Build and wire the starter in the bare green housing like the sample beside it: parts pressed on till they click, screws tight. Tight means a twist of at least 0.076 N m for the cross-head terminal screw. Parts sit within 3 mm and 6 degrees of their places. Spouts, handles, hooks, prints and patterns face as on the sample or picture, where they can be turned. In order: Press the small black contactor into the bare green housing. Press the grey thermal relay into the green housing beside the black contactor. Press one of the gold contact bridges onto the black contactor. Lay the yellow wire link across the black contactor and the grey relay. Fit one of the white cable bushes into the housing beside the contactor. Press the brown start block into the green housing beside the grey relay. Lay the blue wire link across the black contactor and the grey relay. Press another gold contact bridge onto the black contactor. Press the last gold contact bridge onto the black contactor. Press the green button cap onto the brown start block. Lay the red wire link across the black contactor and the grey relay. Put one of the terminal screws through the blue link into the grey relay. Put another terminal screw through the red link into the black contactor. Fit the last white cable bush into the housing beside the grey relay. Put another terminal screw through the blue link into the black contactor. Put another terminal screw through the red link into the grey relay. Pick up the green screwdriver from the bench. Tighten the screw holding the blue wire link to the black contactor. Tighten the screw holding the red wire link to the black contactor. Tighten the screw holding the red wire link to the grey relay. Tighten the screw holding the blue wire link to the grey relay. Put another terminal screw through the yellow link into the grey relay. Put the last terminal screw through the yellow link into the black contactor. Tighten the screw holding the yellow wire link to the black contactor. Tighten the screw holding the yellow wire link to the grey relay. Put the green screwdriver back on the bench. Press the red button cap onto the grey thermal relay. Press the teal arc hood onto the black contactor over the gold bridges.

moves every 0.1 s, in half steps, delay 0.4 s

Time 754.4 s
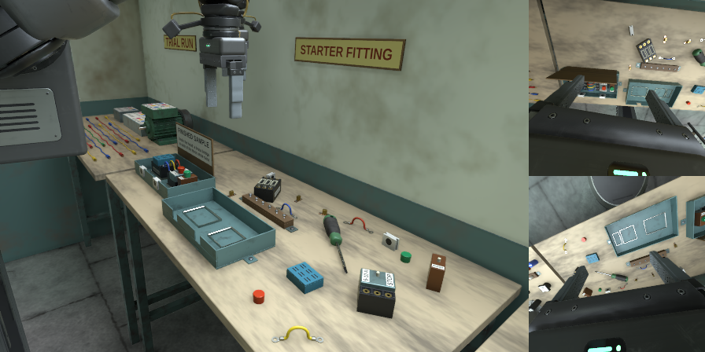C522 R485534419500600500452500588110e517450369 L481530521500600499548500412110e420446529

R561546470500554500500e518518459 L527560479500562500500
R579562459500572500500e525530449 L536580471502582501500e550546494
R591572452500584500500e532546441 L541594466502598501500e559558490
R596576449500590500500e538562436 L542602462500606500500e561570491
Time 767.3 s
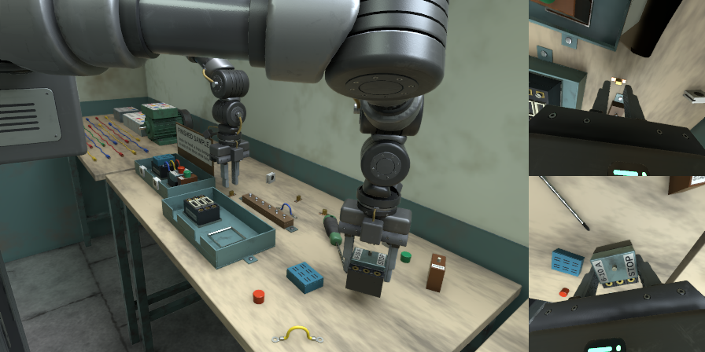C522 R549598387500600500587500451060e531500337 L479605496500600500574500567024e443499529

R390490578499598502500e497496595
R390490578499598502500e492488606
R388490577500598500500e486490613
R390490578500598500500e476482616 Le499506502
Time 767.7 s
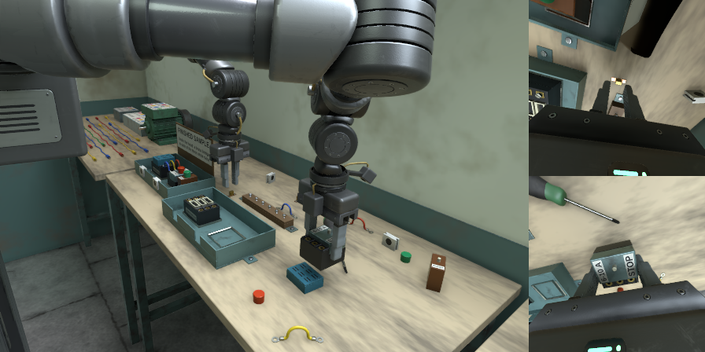C522 R529595401501600500544500410060e532501349 L480605496500600500574500567024e443499529

R392490577500596500500e470492616 Le500502500
R403494569500588500500e464492608 Le500498500
R411506561500578500500e461498599 L498500499e500500500
R432522547500562500500e465512575 Le500496500
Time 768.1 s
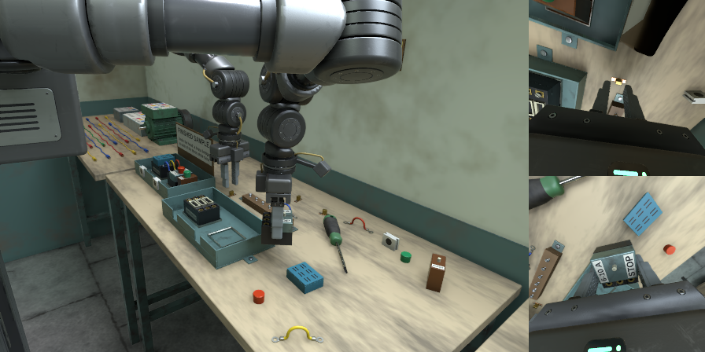C522 R507594417501600500479500402060e529499371 L480606496500600500574500567024e443500529

R452534534502544501500e475528549
R474542517502524501500
R490542505
R500532500500502500500
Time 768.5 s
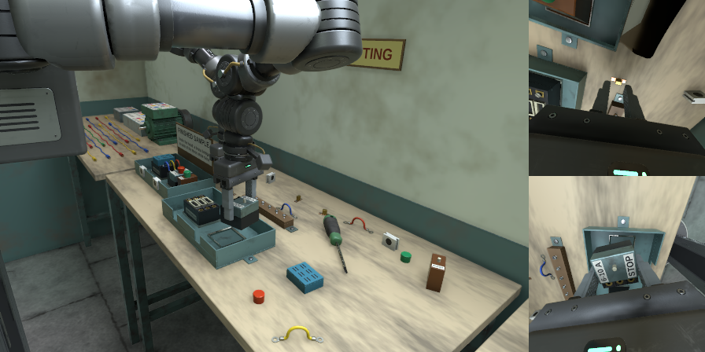C522 R488594430500600499430500429060e522499390 L479605496500600500574500567024e443499529

R501522498
R500510500
hold
hold
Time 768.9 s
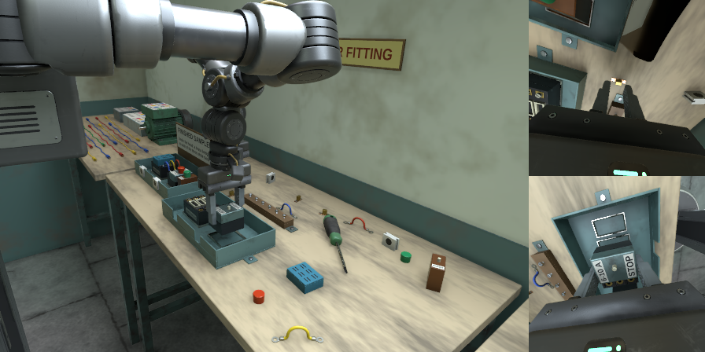C522 R483602434500600500420500440060e519506394 L480605496500600500574500568024e443499529

hold
R501504498
R501510498
R500516500
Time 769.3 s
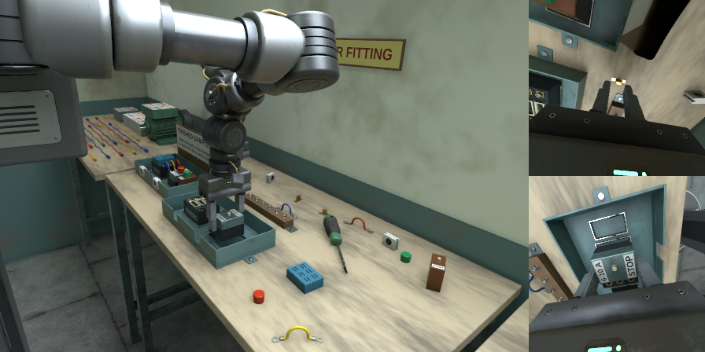C522 R483604434500600500420500440060e519507394 L479605496500600500574500567024e443499529

R502520501
R500522500
R500522500
R498522499
R500526500
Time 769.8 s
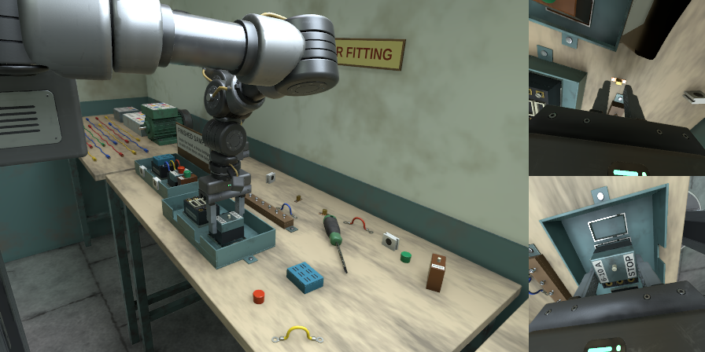C522 R484607433500600500420500440060e519509394 L479605496500600500574500567024e443499529

R500526500499500502500
hold
R500518500
R500510500
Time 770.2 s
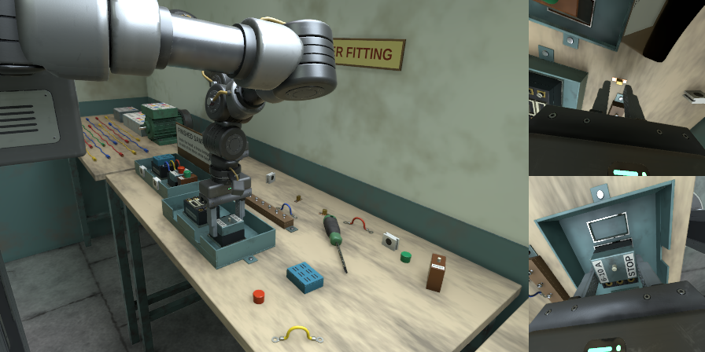C522 R484608434501600500420501440060e519510394 L479605496500600500574500567024e443499528

R500502500
R500496500
hold
R500494500
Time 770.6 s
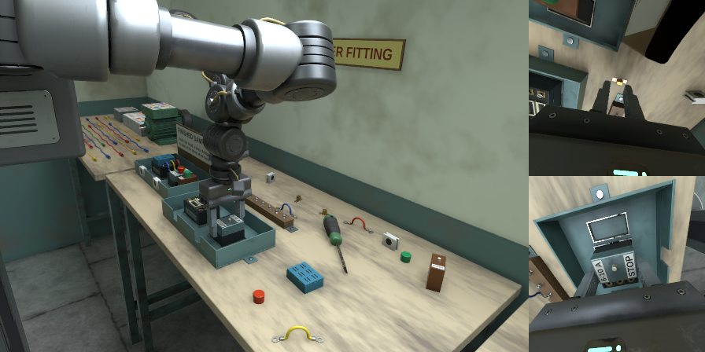C522 R484608434500600500420500440060e519510393 L479605496500600500574500567024e443499528

hold
hold
R500496500
R500500500500500500513
hold
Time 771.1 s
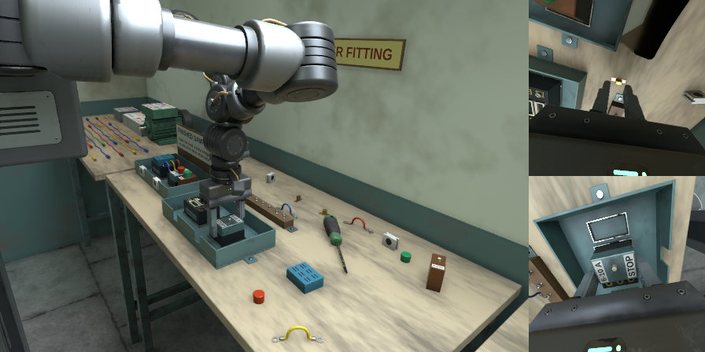C522 R484608434500600500420500440060e519510393 L480605496500600500574500568024e443499529

hold
hold
R498498499 L500502500
R498490499 L501508502
R500480500 L503516503
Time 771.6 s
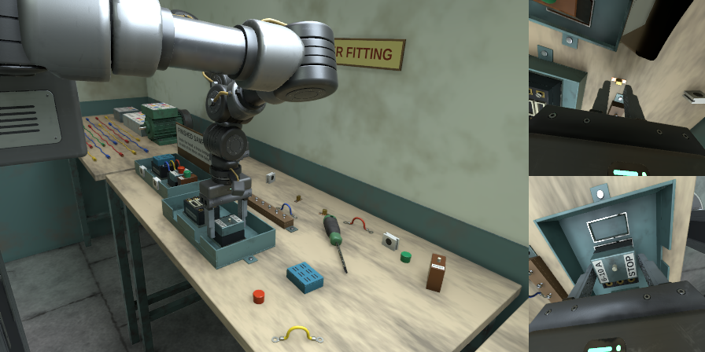C522 R484608434500600500420500440073e519510393 L479605496500600500574500567024e443499529

R500462500 L503528503502502499500
R501446498 L501534502
R504430495e508436494 L499528502
R506424487500496500500e510432486 L499516502500498500476
R515436469500488500500
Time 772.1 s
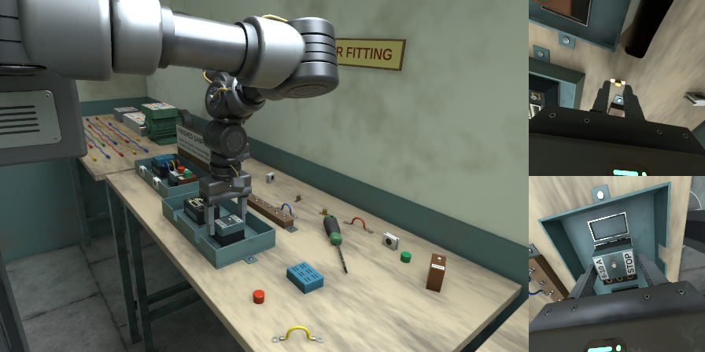C522 R484604434500600500420500440073e520508393 L480608497500600500574500567024e443501528

R525456445498480499460
R539482418500470500460
R551502396499464502460 L502500499
R558516381499458502460
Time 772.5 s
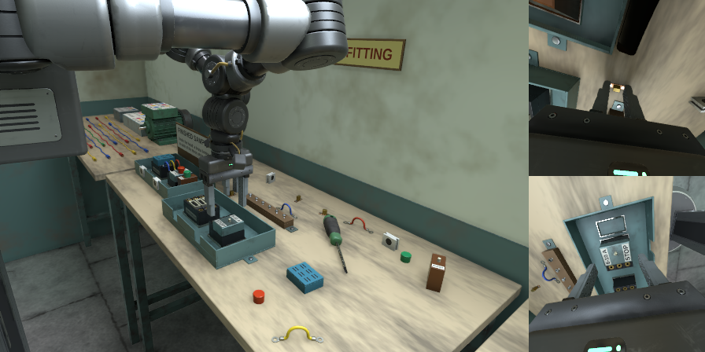C522 R485590431500600500422500438073e522496390 L480612497500600500574500567018e444504527

R559520378500456500500
R558522375500454500500e520504360
R557522375498454499500e509504355 Le500498500
R559520376500454500500e498508349
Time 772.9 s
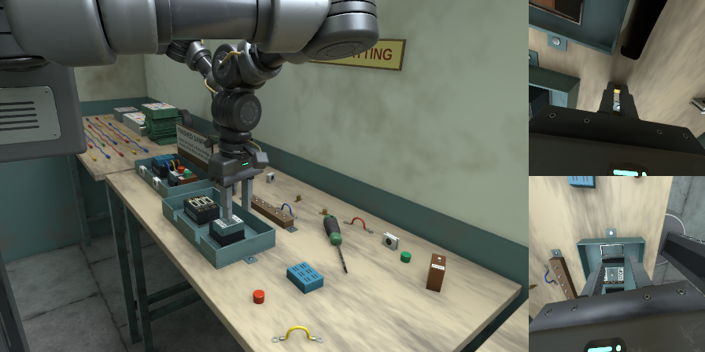C522 R494589412499600500438500421033e529494370 L480612497500600501574499567011e444504527

R559522376500454500500e487512344
R558522380500456500500e475510351
R555524385500458500500e467508365
R545524403501464498500
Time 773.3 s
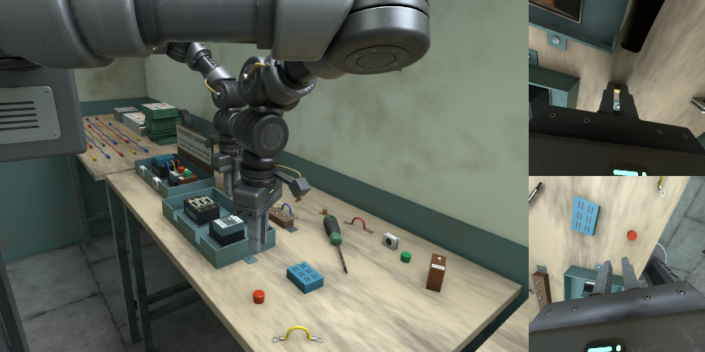C522 R506594388499600500466500406018e532496341 L480612497500600500574499567011e444504527

R534522427501472498500
R521520456498482499500
R511516478498490499500
R504508493
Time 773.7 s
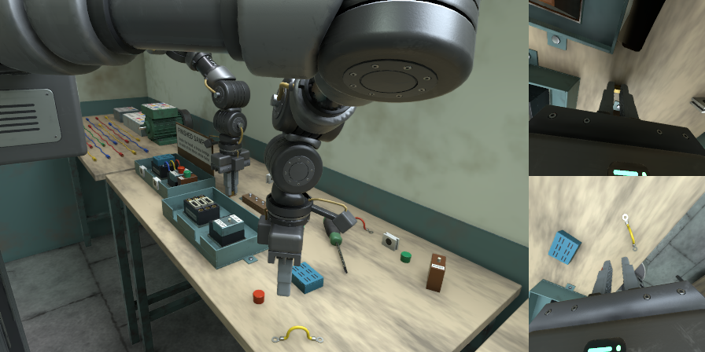C522 R516598365499600501493500400018e526498314 L480612497500600501574499567011e444504527

hold
R500500500
hold
hold
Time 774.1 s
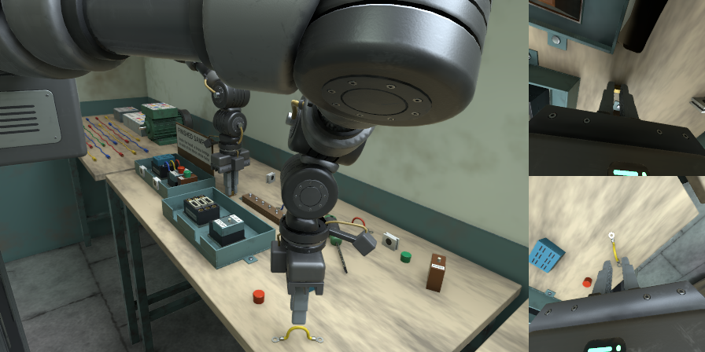C522 R519601359500600500502500400018e523499308 L480612497500600501574500567011e444504527

L500492500
L500480500
L498460499
L497444495500496500500
L494438486500482500500
L490440470500464500500
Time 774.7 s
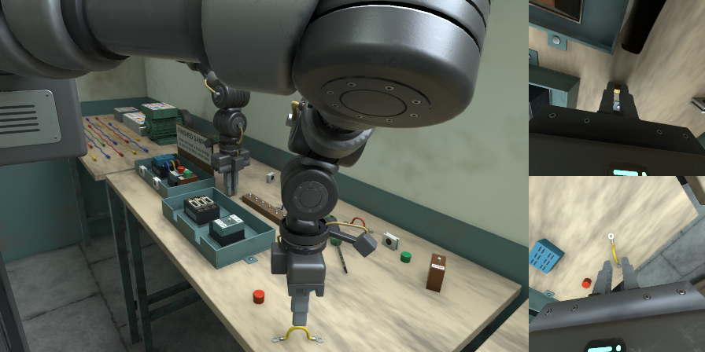C522 R520602359500600500502500400018e523499308 L480611497500600501574499567011e444503527

L483456451500440500500
L478470433500418500500
L472486417500402500500e527512472
L470492410500392500500e534516464
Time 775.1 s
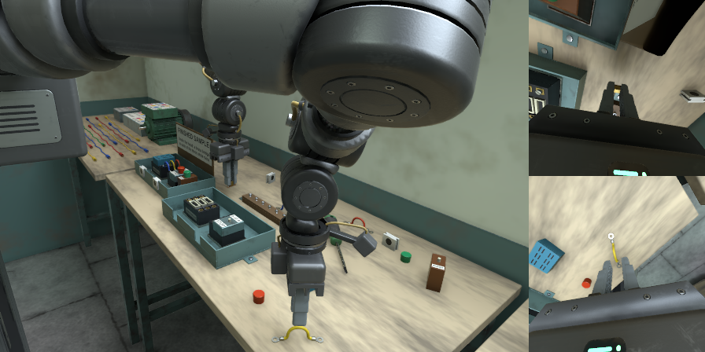C522 R519601359500600500502500400018e523499308 L479601495500600501568499573011e442496529

L468498409500390500500e535522458
L469502414498394499500e533526458
L476506426498408499500e531522457
L479512444500430500500e528512460
